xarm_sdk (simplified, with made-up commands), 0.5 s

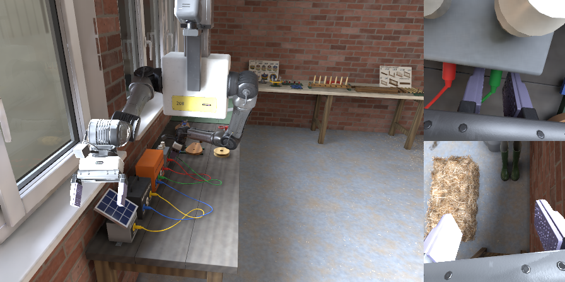R 825 -116 491, 70 12 -71, 18 -98 1, 94. L -245 -184 60, 1 -40 -92, -100 0 -1, 26. Base. Camera 1369 198 919, -91 -8 -42, -10 99 3
right.set_servo_cartesian([825.1, -115.6, 490.8, 179.4, -44.8, 10.6])
right.set_gripper_position(850)
left.set_servo_cartesian([-245.2, -184.0, 60.1, -179.6, -23.4, -89.9])
left.set_gripper_position(237)
base.move(0.0, 0.0, 0.0)

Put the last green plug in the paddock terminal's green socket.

right.set_servo_cartesian([825.2, -115.6, 490.9, 179.4, -44.9, 10.6])
left.set_servo_cartesian([-245.8, -162.3, 84.2, -179.6, -23.4, -89.8])
left.set_gripper_position(291)
base.move(-0.1, 0.0, 0.0)
